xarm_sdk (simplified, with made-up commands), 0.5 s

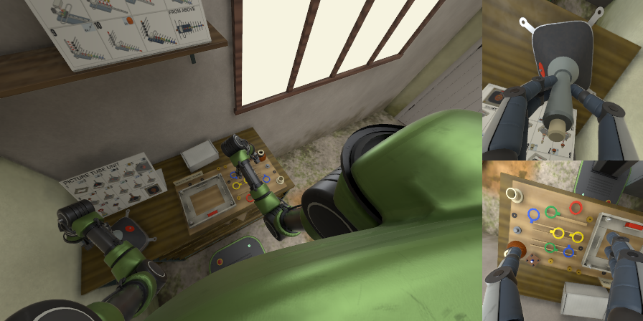R 462 -246 1055, -14 -6 -99, -35 94 -1, 126, tips 0 -75 146, 12 74 147, -12 74 147. L 448 496 1007, 0 -1 -100, -29 96 -1, 18, tips 0 18 144, 12 -16 146, -12 -17 147. Base. Camera 99 -24 1807, 47 -23 -85, -43 -90 0
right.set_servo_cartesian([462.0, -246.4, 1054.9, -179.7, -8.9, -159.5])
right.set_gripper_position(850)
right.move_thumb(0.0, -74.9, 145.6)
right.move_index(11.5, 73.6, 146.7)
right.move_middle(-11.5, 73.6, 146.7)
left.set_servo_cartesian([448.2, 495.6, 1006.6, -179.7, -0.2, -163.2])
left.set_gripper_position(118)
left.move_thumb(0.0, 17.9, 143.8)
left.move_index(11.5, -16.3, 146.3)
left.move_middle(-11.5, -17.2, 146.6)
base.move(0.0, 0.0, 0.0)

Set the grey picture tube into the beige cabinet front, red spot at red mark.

right.set_servo_cartesian([460.5, -248.1, 1054.7, -179.8, -8.8, -159.5])
left.set_servo_cartesian([451.2, 451.4, 1090.5, -180.0, -0.1, -173.9])
left.set_gripper_position(16)
left.move_thumb(0.0, -11.3, 127.0)
left.move_index(11.5, 8.3, 133.8)
left.move_middle(-11.5, 9.7, 133.8)
base.move(0.0, 0.1, 0.0)
